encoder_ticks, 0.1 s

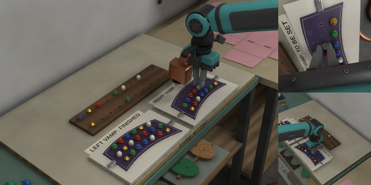R joints -22 -12 122 0 70 -88, 483 168 861, 0 0 -100, -94 -33 0, 12. Camera -405 901 1648, 70 -40 -59, -51 -86 -3
1802,1914,3435,2048,2844,1049,12

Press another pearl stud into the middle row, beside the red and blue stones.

1763,1933,3401,2049,2857,1088,26
